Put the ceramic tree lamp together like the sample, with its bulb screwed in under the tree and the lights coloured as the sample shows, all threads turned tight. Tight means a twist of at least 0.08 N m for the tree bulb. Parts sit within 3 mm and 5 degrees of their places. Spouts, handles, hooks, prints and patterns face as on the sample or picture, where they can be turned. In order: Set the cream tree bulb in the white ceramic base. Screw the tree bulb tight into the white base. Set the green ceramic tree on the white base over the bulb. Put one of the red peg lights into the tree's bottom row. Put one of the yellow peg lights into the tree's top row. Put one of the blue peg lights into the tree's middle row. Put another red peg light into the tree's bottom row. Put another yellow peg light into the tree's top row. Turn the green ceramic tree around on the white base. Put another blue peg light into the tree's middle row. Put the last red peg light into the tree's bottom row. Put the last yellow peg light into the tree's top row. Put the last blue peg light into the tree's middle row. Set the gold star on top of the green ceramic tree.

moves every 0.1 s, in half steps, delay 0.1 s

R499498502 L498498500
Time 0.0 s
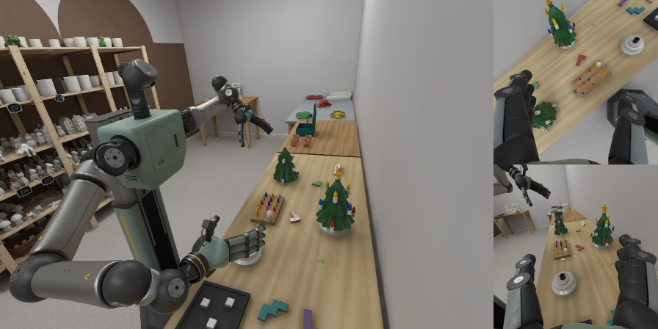C525 R485606374551512585585504448126t500425645i523574647m500574647r477574647e375602341 L505585507544578456414524455126t500576645i523426647m500426647r477426647e464556604

R499496502 L499496502
R498488500e502490500 L499490502e500490500
R496476501e502478500 L499478502e500478500
R497468503e502466500 L496468501e502468500
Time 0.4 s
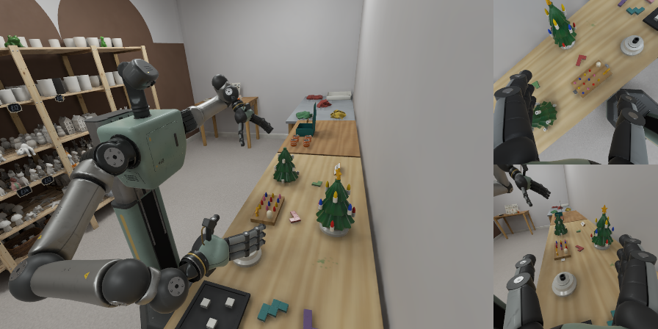C525 R485603374551511585585504448126t500425645i523574647m500574647r477574647e375599341 L505582507544578456414524455126t500576645i523426647m500426647r477426647e464553604

R497460503e502460500 L496460501e502462500
R498452500e504458499 L498452500e503458497
R498450500e504460499 L499450502e505458497
R499452502e504460499 L499452502e505460497
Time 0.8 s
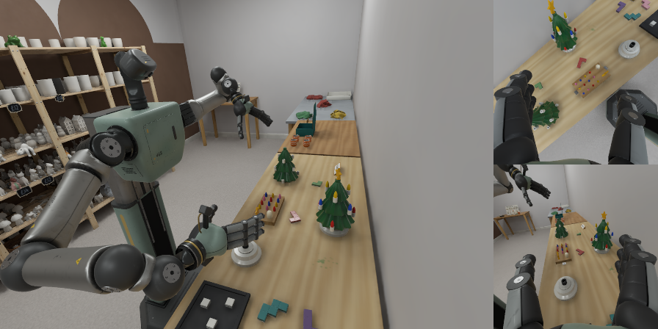C525 R485593374551512585585504448126t500425645i523574647m500574647r477574647e375591340 L505572507544578456414524455126t500576645i523426647m500426647r477426647e465545604

R497456503e502460500 L498458500e503460497
R496460501e502460500 L498462500e502460500
R498460500e502460501 L496460501e500460500
R499456502e504458501 L497456503e502458500
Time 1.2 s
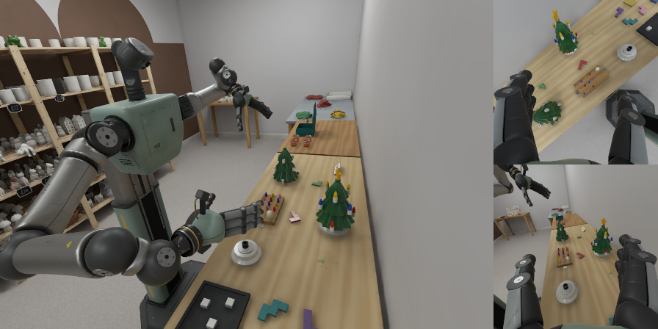C525 R485584374551511585585504448126t500425645i523574647m500574647r477574647e375582340 L505563507544578456414524455126t500576645i523426647m500426647r477426647e465536604

R499456502e504458499 L499456502e502458500
R497460503e502460500 L499460502e502460500
R496458501e502460500 L498458500e502460500
R498458500e502460500 L498458500e502460500
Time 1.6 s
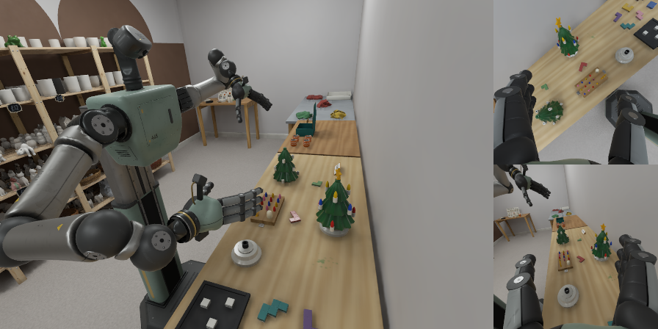C525 R485575374551512585585504448126t500425645i523574647m500574647r477574647e375573341 L505554507544578456414524455126t500576645i523426647m500426647r477426647e465527604

R498460500e504462499 L498462500e502464500
R499462502e504464501 L499464502e502464500
R499460502e502460501 L499460502e502460500
R497458503e502458500 L497456503e502458500
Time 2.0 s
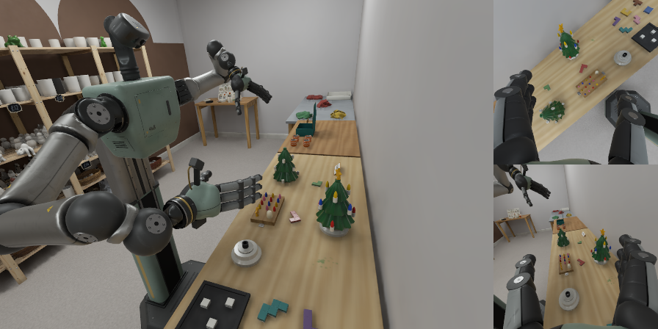C525 R485567374551511585585504448126t500425645i523574647m500574647r477574647e375564341 L505546507544578456414524455126t500576645i523426647m500426647r477426647e465518604

R496456501e502458500 L496458501e502458500
R496458501e502460500 L496458501e502460500
R499460502e504462499 L498460500e502462500
R499462502e504462499 L499462502e502464500
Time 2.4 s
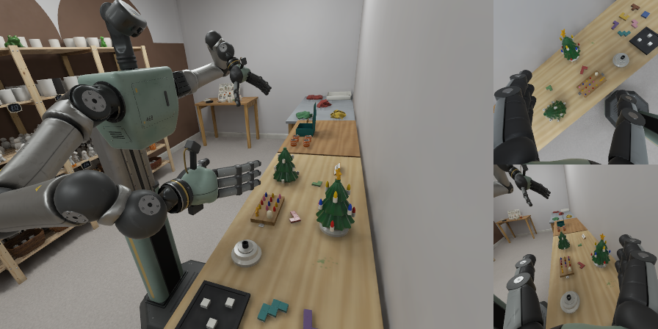C525 R485558374551512585585504448126t500425645i523574647m500574647r477574647e375555340 L505537507544578456414524455126t500576645i523426647m500426647r477426647e465509604

R499462502e502462501 L499462502e502464500
R497462503e502460501 L499464502e500462500
R497468503e502460501 L496468501e499462502
R496478501e502472501 L496478501e499474502
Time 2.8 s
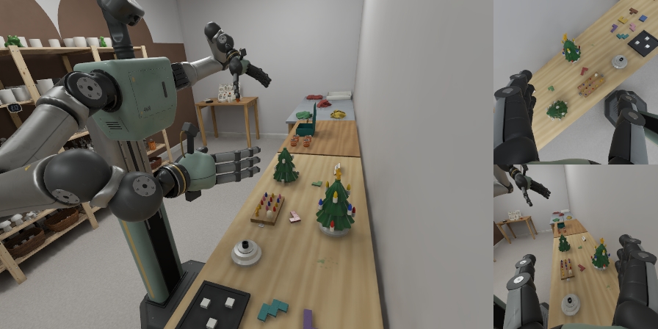C525 R485550374551512585585504448126t500425645i523574647m500574647r477574647e375547341 L505529507544578456414524455126t500576645i523426647m500426647r477426647e464501604

R496488501e504488499
hold
hold
L499496502
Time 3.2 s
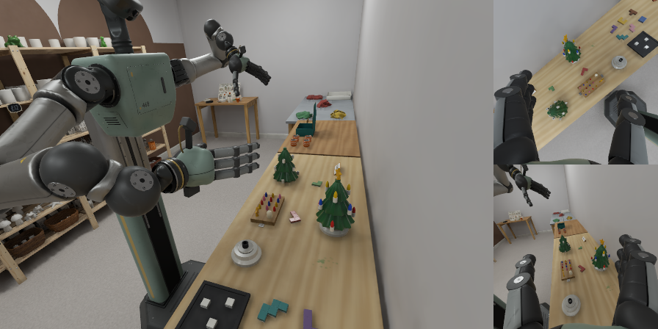C525 R485549374551512585585504448126t500425645i523574647m500574647r477574647e375545341 L505528507544578456414524455126t500576645i523426647m500426647r477426647e464500604

hold
hold
B496496495
B487487483
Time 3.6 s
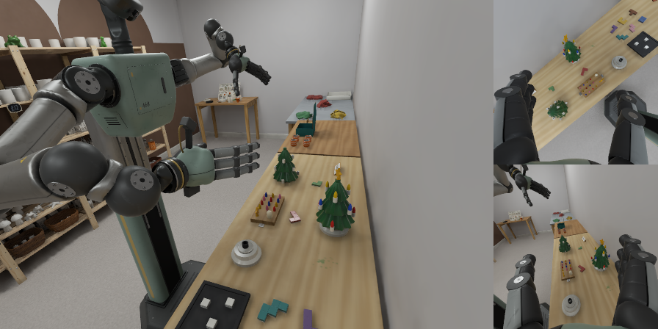C525 R484549374552512585585504448126t500425645i523574647m500574647r477574647e373545340 L505528506544578456414523455126t500576645i523426647m500426647r477426647e464499603

B476476468
B467468456
B461462449
R486498493 B459460447
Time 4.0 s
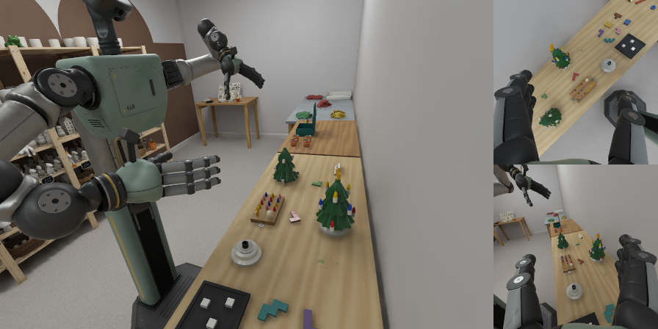C525 R454549354562512578578504438126t500425645i523574647m500574647r477574647e339545335 L490528483538578451409523466126t500576645i523426647m500426647r477426647e462499585

B462463450
B468470458
B478479470
B489490485
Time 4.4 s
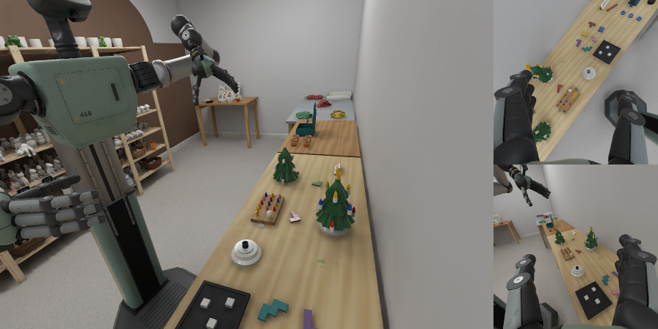C525 R417549337571511569569504428126t500425645i523574647m500574647r477574647e304546333 L469527460532578447405524478126t500576645i523426647m500426647r477426647e456500566

hold
hold
hold
hold
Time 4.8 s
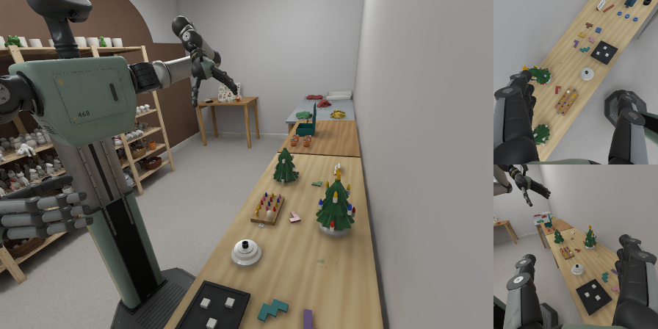C525 R419549338571512569569504428126t500425645i523574647m500574647r477574647e303545333 L472529461531578446405523479126t500576645i523426647m500426647r477426647e456500565

hold
hold
hold
hold
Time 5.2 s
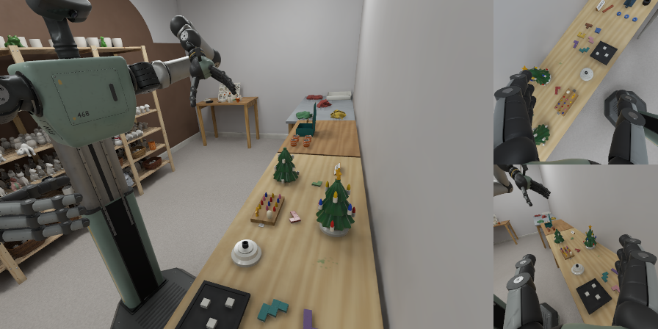C525 R416549337572511569569504428126t500425645i523574647m500574647r477574647e302545333 L469528460532578446405524479126t500576645i523426647m500426647r477426647e456499565

hold
hold
Li500497499r500497499
Li500489495r500489495
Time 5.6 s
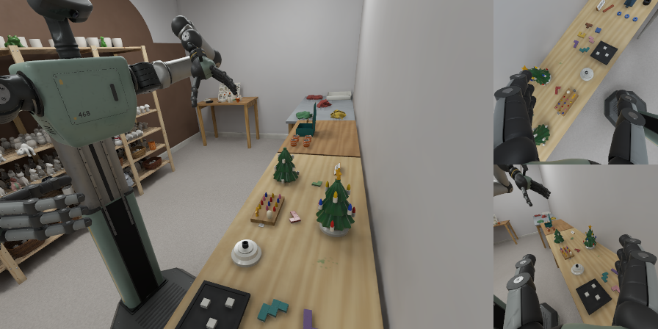C525 R418549337571512569569504428126t500425645i523574647m500574647r477574647e302545333 L471528460531578446405523479126t500576645i523425646m500426647r477425646e456499565

Li500483491r500483491
Li500485492r500485492
Li500484489r500484489
Li500487490r500487490
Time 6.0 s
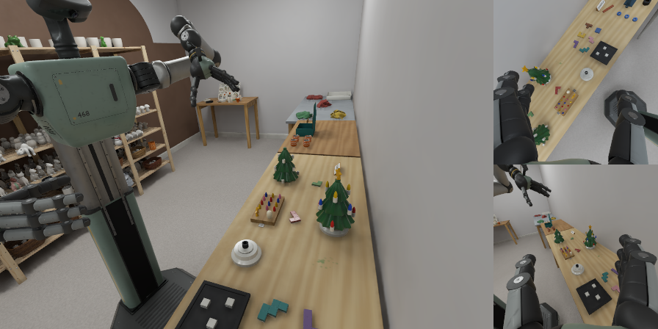C525 R417549337572511569569504428126t500425645i523574647m500574647r477574647e302545333 L470528460532578446405524479126t500576645i523407637m500426647r477407637e456499565

Li500490492r500490492
hold
Lt500499500m500501500
R497498503 L503508495500496502500t500496500m500504500
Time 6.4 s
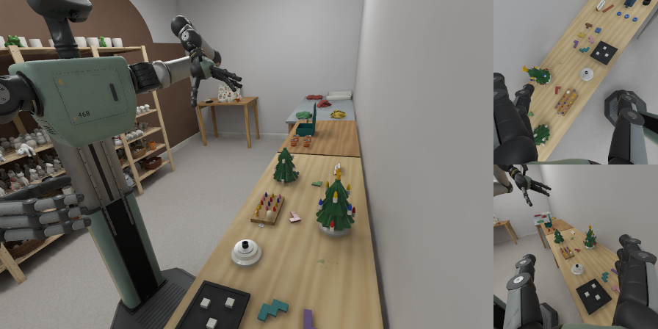C525 R417549337572511569569504428126t500425645i523574647m500574647r477574647e302545333 L470528460531578446405524479126t500575645i523398629m500426647r477398629e456499565

L513520485503492503500t500493500m500508500e518490479
L526544473506488509500t500490500m500510500e525486467
L537564466507484511500t500489500m500510500e527484458
L542582469508478515500t500491500m500510500e527484457
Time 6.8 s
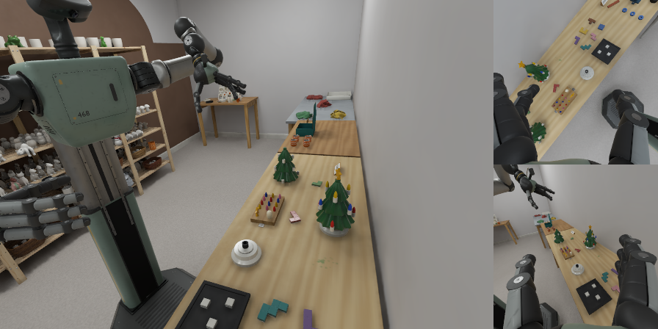C525 R417549337572512569569504428126t500425645i523574647m500574647r477574647e302545333 L476538455531582452406519471110t500565645i523397629m500437647r477397629e461497558

L540588480510474516500t500492500m500510500e525482459
L539594493510472516500t500494500m500511500e525494457
L537596501510470516500t500494500m500511500e526508461
L537600508511472518500t500493499m500511500
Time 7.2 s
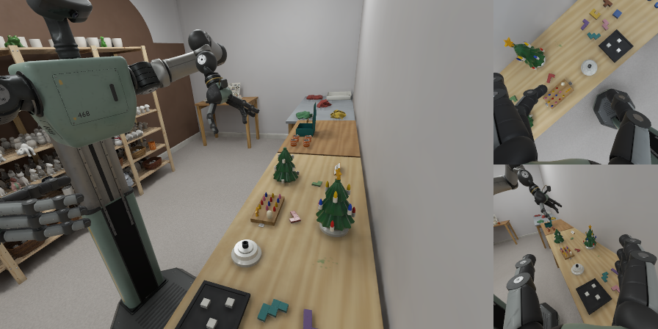C525 R417549337572511569569504428126t500425645i523574647m500574647r477574647e302545333 L485558452529589465412510454090t500557646i523397629m500450647r477397629e466496549

L538602511510474516500t500493499m500511500
L536600514510474516500t500492499m500512500
L536602514510472516500t500492500m500512500
L536600514510472516500t500491500m500512500
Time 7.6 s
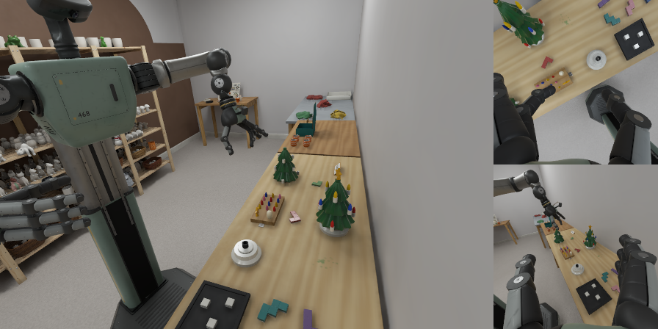C525 R417549337572512569569504428126t500425645i523574647m500574647r477574647e302545333 L493581455522595478422504437068t500549645i523397629m500464647r477397629e471502542

L536600514512472518500t500491500m500510500e521526452
L538600513510474516500t500491500m500505500e520528446
L540598511508476515500t500491500m500504500
L540600511508478515500t500490500
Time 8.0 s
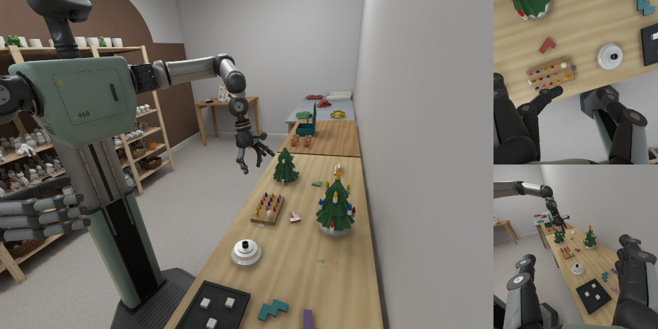C525 R417549337572512569569504428126t500425645i523574647m500574647r477574647e302545333 L502603458513599490436500423050t500540645i523397629m500472647r477397629e475509532

L544598510509478512500t500488500
L544600510510476514500t500495499i500501501m500509498r500501501
L539596507510474516500t500499500i500500501m500500499r500500501
L531596507509480512500t500498500m500499500
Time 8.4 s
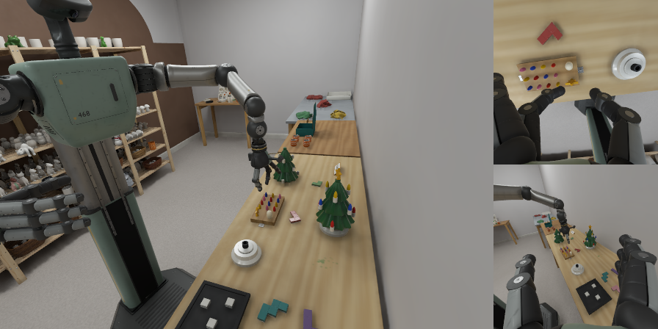C525 R417549337572512569569504428126t500425645i523574647m500574647r477574647e302545333 L511625460502600498451499413036t500531645i523397629m500478646r477397629e477520518

L521592503t500497500m500495501
L509572504t500496500m500498501
L501550506i500499499m500499500r500499499
L499526504
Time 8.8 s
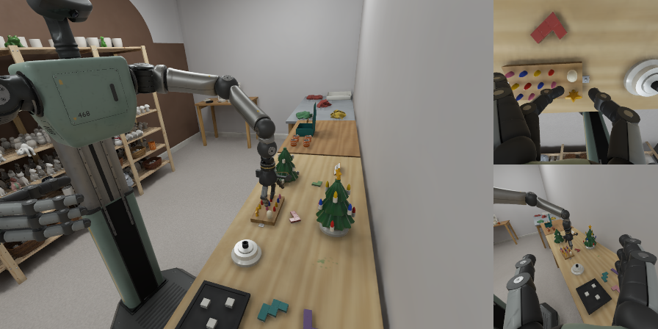C525 R417549337572511569569504428126t500425645i523574647m500574647r477574647e302545333 L514642460499600501454500411037t500529645i523399630m500474647r477399630e476529509

hold
hold
Li500498498r500498498
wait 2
L497496503
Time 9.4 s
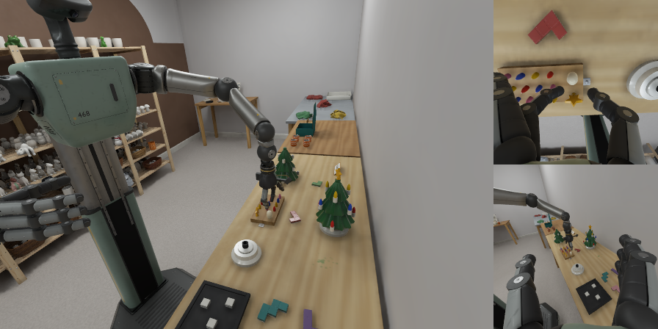C525 R417549337572511569569504428126t500425645i523574647m500574647r477574647e302545333 L514643460500600500454500411036t500528645i523399631m500474646r477399631e476530509

hold
hold
hold
L498512507
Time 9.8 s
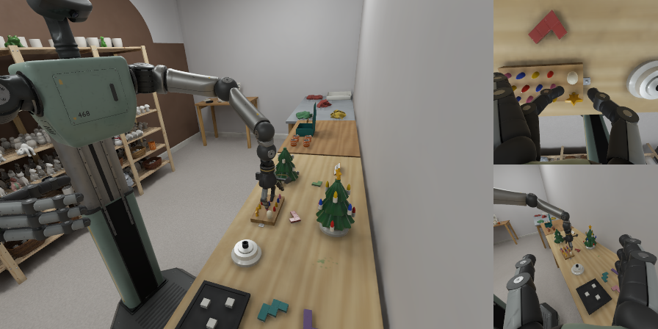C525 R417549337571511569569504428126t500425645i523574647m500574647r477574647e302545333 L514643460500600500454500411036t500528645i523399631m500474646r477399631e476530509

L497528511
L497540513
L497544513
L496542509
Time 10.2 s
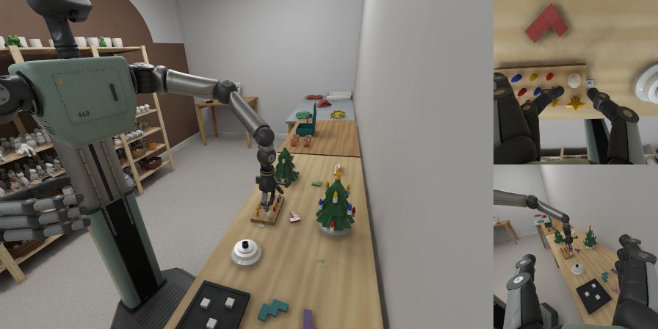C525 R417549337572511569569504428126t500425645i523574647m500574647r477574647e302545333 L514650462500600500454500411036t500528645i523399631m500474646r477399631e475534508

L498534507
L499528502
L499526502
L498518500
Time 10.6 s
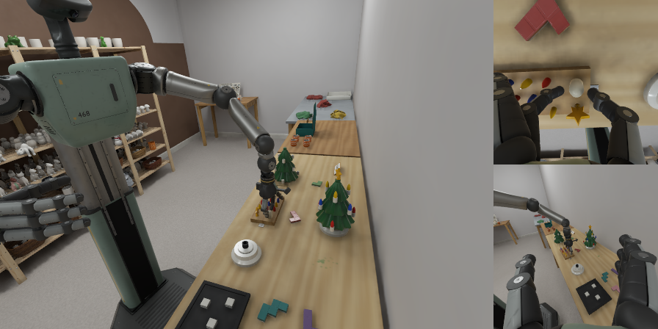C525 R417549337572511569569504428126t500425645i523574647m500574647r477574647e302545333 L514658463500600501454500411036t500528645i523399631m500474646r477399631e473539505

L499508502
L499504504
hold
L499498502
